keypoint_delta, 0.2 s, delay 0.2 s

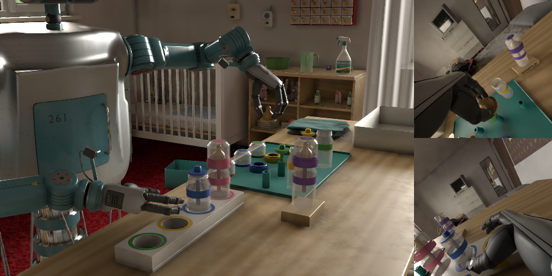R -95 405 1025, 75 26 61, 63 0 -77, 72, tips 15 3 124, 22 90 126, 5 90 125. L 166 289 1360, 0 100 0, -92 0 39, 24, tips 15 -27 124, 21 -67 125, 4 -66 126. Base. Camera 1291, 0 25 97, 100 1 0

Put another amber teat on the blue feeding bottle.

R500500500497500503503500497t500499500i500500500m500500500 L442488415512501494485501505t501489497i500507498m501503499
